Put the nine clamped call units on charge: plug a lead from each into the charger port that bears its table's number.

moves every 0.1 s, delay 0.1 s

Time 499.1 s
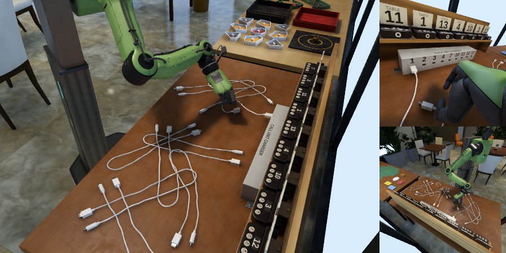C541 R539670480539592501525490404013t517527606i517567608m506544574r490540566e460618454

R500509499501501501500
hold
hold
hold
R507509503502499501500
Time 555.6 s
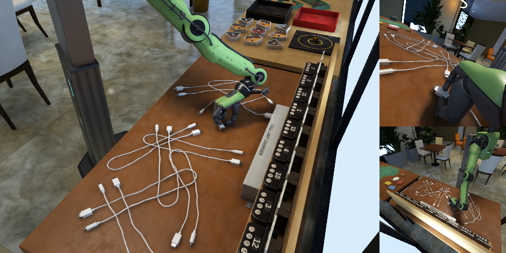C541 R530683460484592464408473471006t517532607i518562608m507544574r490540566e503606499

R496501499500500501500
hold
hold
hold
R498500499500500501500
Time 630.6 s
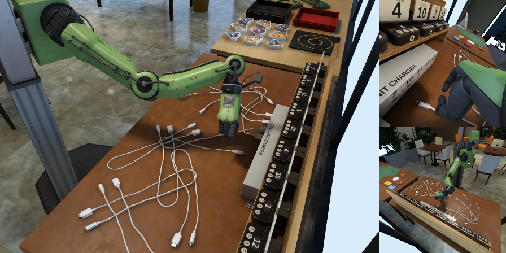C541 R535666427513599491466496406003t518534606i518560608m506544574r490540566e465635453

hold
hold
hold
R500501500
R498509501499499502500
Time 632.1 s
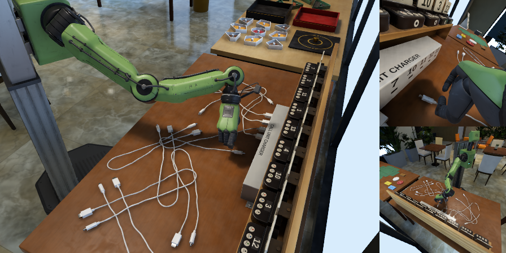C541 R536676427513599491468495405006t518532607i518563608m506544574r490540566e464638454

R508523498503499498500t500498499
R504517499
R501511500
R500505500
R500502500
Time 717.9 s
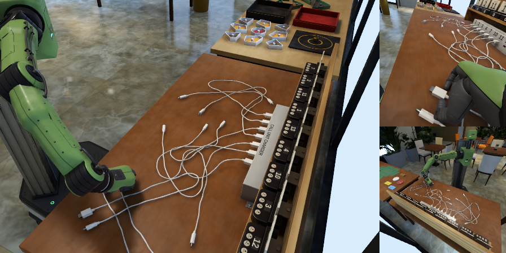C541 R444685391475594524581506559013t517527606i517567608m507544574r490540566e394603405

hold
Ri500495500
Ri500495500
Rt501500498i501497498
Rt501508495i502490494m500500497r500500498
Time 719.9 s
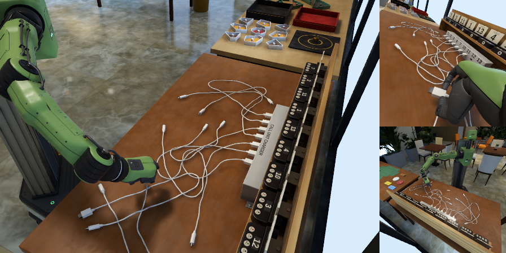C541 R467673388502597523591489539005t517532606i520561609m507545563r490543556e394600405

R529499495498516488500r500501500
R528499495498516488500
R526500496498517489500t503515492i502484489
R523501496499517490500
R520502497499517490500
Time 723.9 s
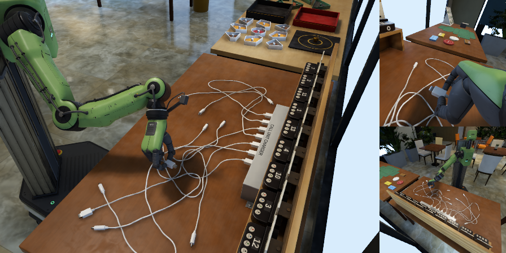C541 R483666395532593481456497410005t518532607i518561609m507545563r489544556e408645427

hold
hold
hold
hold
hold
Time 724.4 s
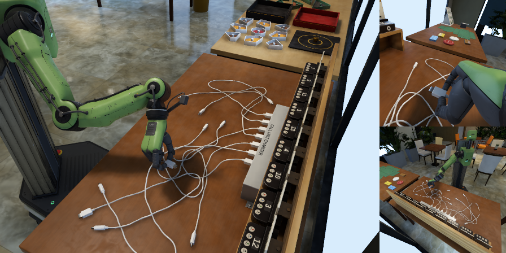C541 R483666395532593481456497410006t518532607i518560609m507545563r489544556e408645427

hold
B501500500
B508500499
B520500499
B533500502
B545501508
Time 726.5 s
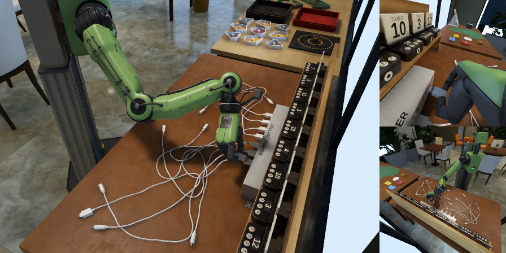C541 R536666403531593480453497412006t518532607i518560609m507545563r489544556e463645437

hold
B500500500
hold
hold
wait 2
R489509505498499504500
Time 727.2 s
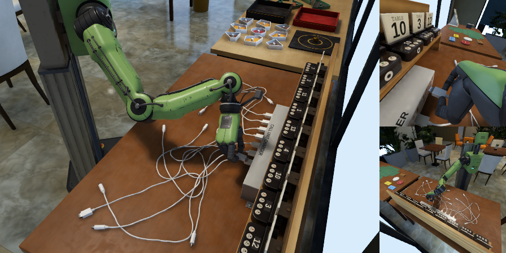C541 R536666403531593480452497412006t518532607i518560609m507545563r489544556e463645437

R479520508496498507500
R485526506499500505500
R498526500503502502500
R510521496504501500500
R514513494503499498500
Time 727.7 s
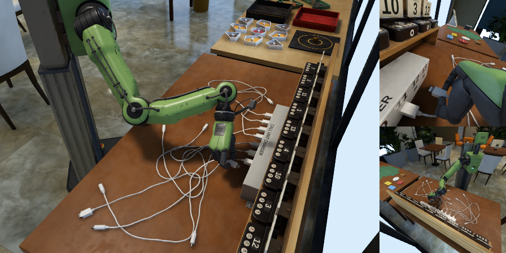C541 R531677404525595480453494412006t518532607i518560609m507545563r489544556e459649438

R510505495
hold
Rt502516491i504483490
hold
hold
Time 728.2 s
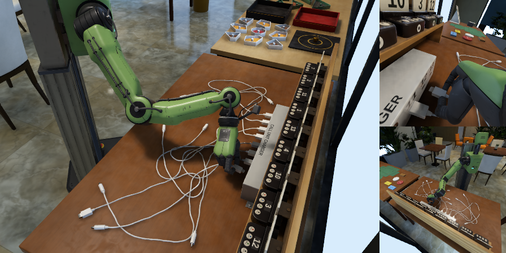C541 R535679403527594482454496411006t518532607i518560609m507545563r489544556e461650439

R503500499500500499500
R507499497501500498500
R508499496501499498500
R507499497
R505500498500499499500
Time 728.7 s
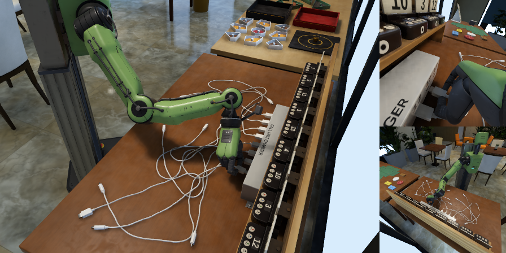C541 R537679401529594483454498411006t518532607i518560609m507545563r489544556e462649440

R504500498500499499500
R504500497500499499500
R505500497500499499500
hold
hold
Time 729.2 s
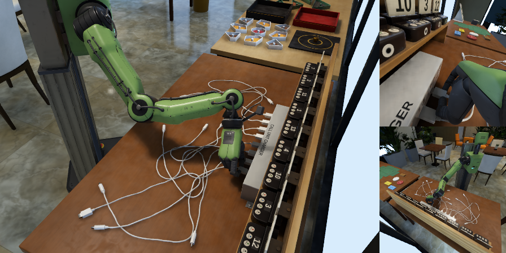C541 R539678400531594484456499410005t516532606i518561609m507545563r489544556e463648440

hold
hold
hold
hold
R503502499
R504502498500499500500t504515493i503484490
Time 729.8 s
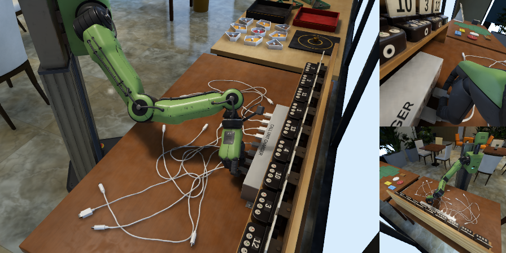C541 R539678400531594484456500410005t516533606i518561609m507545563r489544556e463648440

R505502498
hold
R505502499500500499500t505514493i499482489
hold
R504502501500499500500
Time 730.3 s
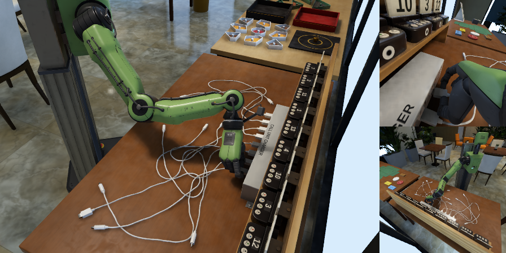C541 R540678400532594485456500410004t514534605i523561609m507545563r489544556e464648440

hold
Rt504515492
R501501500500500500500
hold
Rt503515492
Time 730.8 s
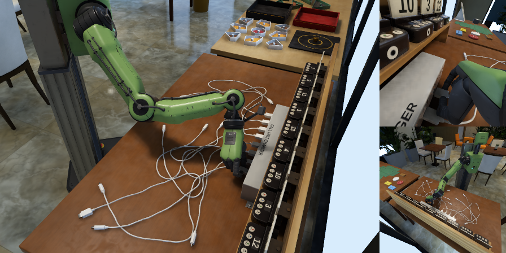C541 R540678400532593485456501410005t516533606i519561609m507545563r489544556e464648441

hold
R501501500500500500500
hold
Rt502515492
hold
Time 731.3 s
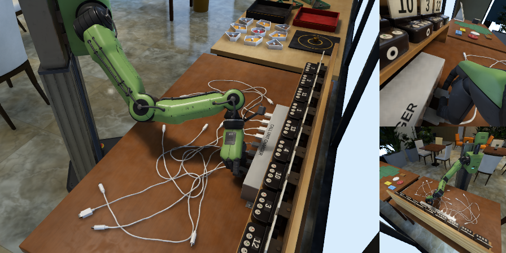C541 R540678400532593485456500410005t515533606i519561609m507545563r489544556e464648440

Rt501513493i502484491
Rt501506497i501492496
R503502500500499500500t500499500i498500500
Rt500497501i495502500
R501502501500499501500t501496501i499503500
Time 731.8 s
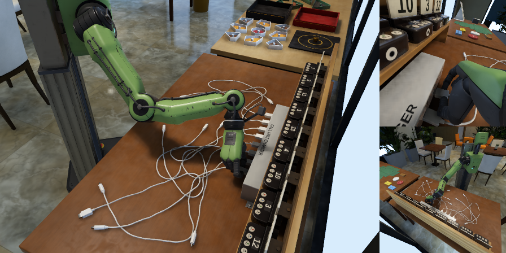C541 R540678400532593485456501410005t514533605i520562609m507545563r489544556e464648440

R499502500t501495502i500504500
Rt501494501i499504499m500499504r500498503
R495502502499500501500t502494501m500498507r500499505
R491501503498501501500t502494501i499500499m500499508r500499505
R487501504497502502500i500499499m500500506r500499506
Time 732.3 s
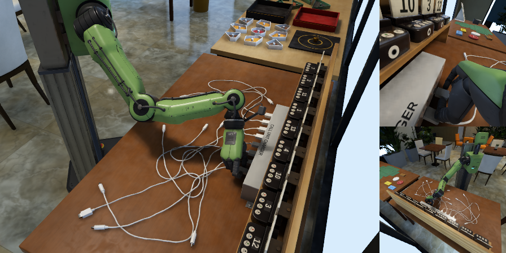C541 R540678400532594485456500410012t517528606i518567609m507543568r490542560e464648441

R486500504497501502500i500499499m500500505
R489500503498501502500t500498500r501499504
Rt500502500
Rt500503500
Rt500504500
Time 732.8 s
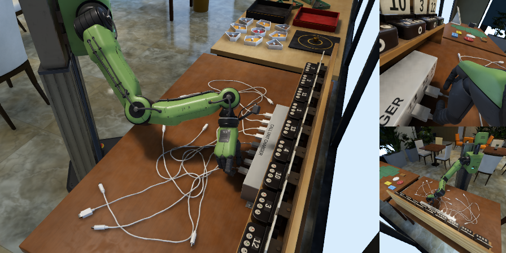C541 R535679402529594481455496411015t518525607i518566608m507543574r490541566e460649439

hold
hold
R500499500t500504500i501495500
Rt500509500
R500499500i501495500
Rt500501499i500495500
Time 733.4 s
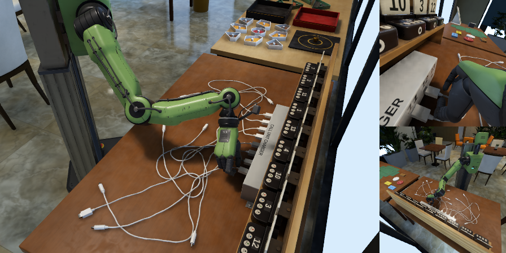C541 R535678401529594481455496411009t518530607i518564608m507543574r491541566e460649439

R501499499t500499499i500496500
R502500499t500499500
R503500499500499499500t500502500
R504500499t500500499i500498499
R505500498501499499500t501503498i501495498m500500499r500500499
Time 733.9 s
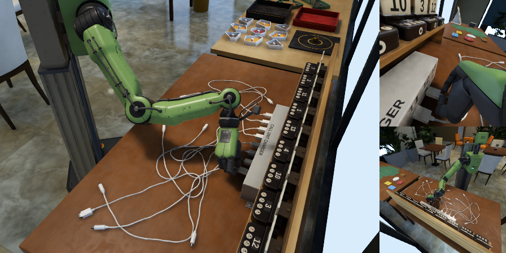C541 R536678401529594481455496411001t517535606i518558608m507543574r491541566e461649439

R507501498t501505497i501493497m500500497r499500497
R509501498502499499500t502506497i502492496
R510501499m500500497r500500497
R507501499501499499500t501503499i501494498m500500497r500500497
R506500498i501495499m500500497
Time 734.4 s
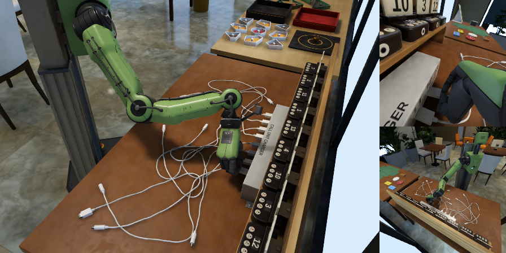C541 R537678401530594483455498411000t518537604i519555606m507543571r490541563e462649440

R506500498t500502500m500500497r500500497
Ri501496499m500500497r500501497
Rt500501500i500497499r500500498
R504501499500499500500t500500499i500499500m500500501r500500501
R502500500499499500500t500499500i500501500m500500502
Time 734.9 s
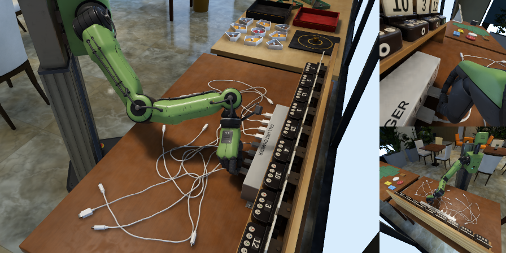C541 R537678401531594483455499411000t517538605i519555607m507543566r490541558e462649440

R500498500499500500500t500497500i500502500r500500502
R499494500
R497489501499500501500
R496485502
R495480502499501501500t500499501i500502500m500500502r500499502
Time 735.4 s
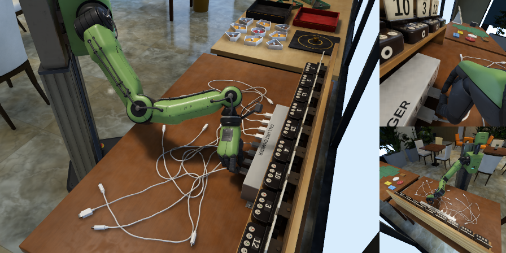C541 R537676401530594482455497411000t517536605i519558607m507543568r490541560e462648439

R496477501499502500500m500500504r500499504
R504479498500501497500t500499501m499500505r500499504
R512485494501500495500t500499501r500500503
R511492495r500500502
R504498498500499498500m500500501
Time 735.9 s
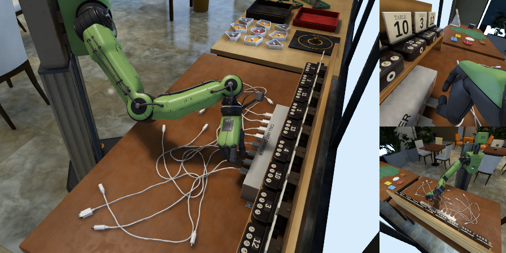C541 R538666400533592481454498411002t517535606i519560607m506543573r490540565e463645438

R500500500
hold
R500499500500500500500
R500497500
R500492500e500493500
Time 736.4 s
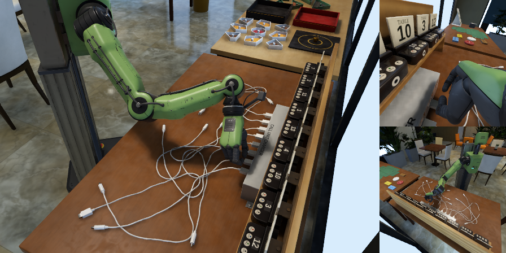C541 R539666400534592481454498411002t517534606i519560607m506543574r490540566e464644438

R500487501e500486500
R500481501e499480500
R499478501e500478500
R500473500e501476499
R500473500e501476499
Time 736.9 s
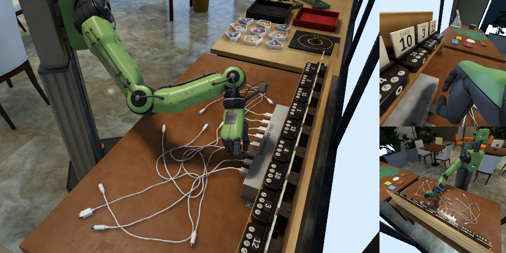C541 R539658400534592481454498411002t517534606i519560607m506543574r490540566e464637438

R500475500e501477500
R500478500e500478500
R500478500e500478500
R500478500e500478500
R500479501e500479500
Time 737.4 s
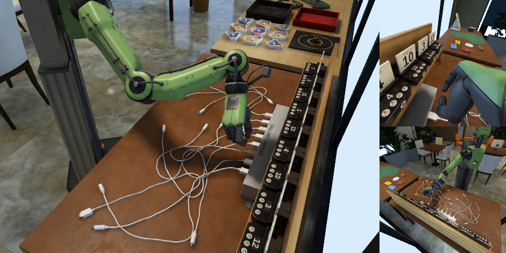C541 R539645400534592481454498411002t517534606i519560607m506543574r490540566e464625438

R500479501e500479500
R500478500e500478500
R500477500e500478500
R500479500e500479500
R500480500e500480500
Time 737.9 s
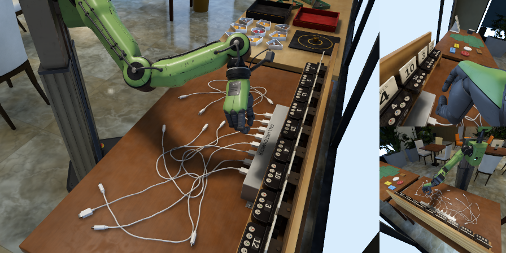C541 R539633400534592481454498411002t517534606i519560607m506543574r490540566e464613438

R500480500e500480500
R500480501e500480500
R499479501e500479500
R499479500e500479500
R500479500e500479500
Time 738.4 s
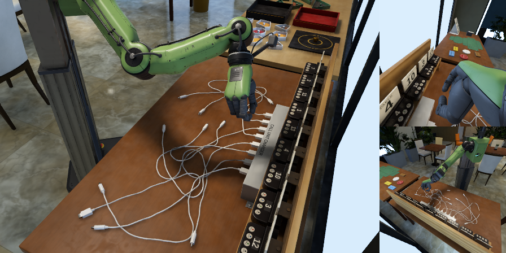C541 R539623400534592481454498411002t517534606i519560607m506543574r490540566e464603438

R500480500e500479500
R500482500e499480501
R500487500e499483501
R500493501e499490501
hold
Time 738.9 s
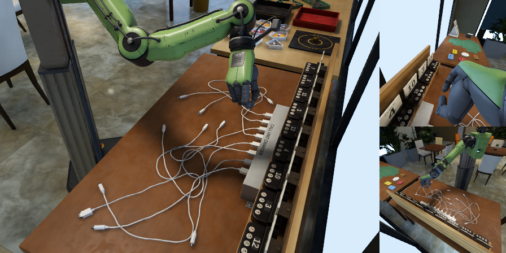C541 R539613400534592481454498411002t517534606i519560607m506543574r490540566e464592438

hold
hold
hold
hold
B503500497
